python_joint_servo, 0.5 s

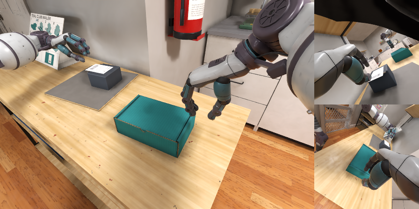R joints 66 59 -50 98 101 -74 -63, 640 -300 141, 1 -1 -100, 1 100 -1, 30, tips 21 33 153, 30 83 155, 6 83 154. L joints 61 31 -9 45 116 -93 -93, 800 345 139, 17 -75 -64, -13 63 -76, 27, tips 21 -35 153, 30 -83 154, 6 -82 154. Torso joints 501. Base. Camera 280 -361 441, 68 39 -62, 47 -88 -3
right.servo_j([1.145, 1.027, -0.870, 1.702, 1.756, -1.300, -1.100])
right.gripper.move(0.030)
right.move_thumb(0.021, 0.033, 0.153)
right.move_index(0.030, 0.083, 0.155)
right.move_middle(0.006, 0.083, 0.154)
left.servo_j([1.070, 0.540, -0.153, 0.789, 2.018, -1.629, -1.616])
left.gripper.move(0.027)
left.move_thumb(0.021, -0.035, 0.153)
left.move_index(0.030, -0.083, 0.154)
left.move_middle(0.006, -0.082, 0.154)
torso.move(0.501)
base.move(0.000, 0.000, 0.000)

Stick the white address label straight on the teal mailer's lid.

right.move_thumb(0.021, 0.032, 0.153)
right.move_middle(0.006, 0.083, 0.155)
left.servo_j([1.078, 0.495, -0.162, 0.678, 1.986, -1.638, -1.719])
left.gripper.move(0.028)
left.move_thumb(0.021, -0.033, 0.153)
left.move_index(0.030, -0.082, 0.154)
left.move_middle(0.006, -0.082, 0.155)
